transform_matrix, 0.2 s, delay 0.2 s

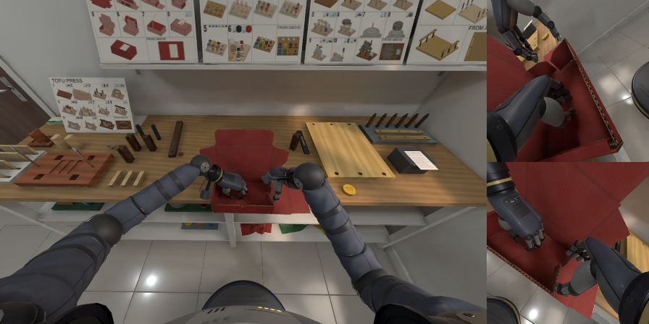R 467 -105 938, -8 15 -99, 99 15 -5, 68, tips 16 5 124, 21 88 125, 3 88 125, -13 88 122, -28 90 109. L 484 35 856, 0 -2 -100, -5 100 -2, 18, tips 16 -33 122, 21 -66 124, 4 -67 124, -12 -69 121, -27 -72 110. Base. Head 0 48. Camera 126 0 1472, 67 0 -74, 0 -100 0
right matrix: -0.138 0.987 -0.077 0.467 0.977 0.148 0.152 -0.105 0.161 -0.054 -0.985 0.938; gripper: 0.068; thumb: 0.016 0.005 0.124; index: 0.021 0.088 0.125; middle: 0.003 0.088 0.125; ring: -0.013 0.088 0.122; little: -0.028 0.090 0.109
left matrix: -0.998 -0.055 0.002 0.484 -0.055 0.998 -0.022 0.035 -0.001 -0.022 -1.000 0.856; gripper: 0.018; thumb: 0.016 -0.033 0.122; index: 0.021 -0.066 0.124; middle: 0.004 -0.067 0.124; ring: -0.012 -0.069 0.121; little: -0.027 -0.072 0.110
base: 0.000 0.000 0.000
head: 0.002 0.839

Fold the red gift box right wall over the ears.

right matrix: -0.142 0.990 0.024 0.427 0.889 0.116 0.444 -0.198 0.436 0.084 -0.896 0.934; gripper: 0.081; thumb: 0.015 -0.001 0.125; index: 0.021 0.094 0.125; middle: 0.004 0.094 0.125; ring: -0.013 0.095 0.122; little: -0.028 0.096 0.107
left matrix: -0.998 -0.055 -0.005 0.483 -0.055 0.999 -0.001 0.040 0.005 -0.001 -1.000 0.841; gripper: 0.028; thumb: 0.015 -0.025 0.124; index: 0.021 -0.068 0.125; middle: 0.004 -0.068 0.125; ring: -0.012 -0.070 0.121; little: -0.027 -0.071 0.110
head: 0.005 0.838
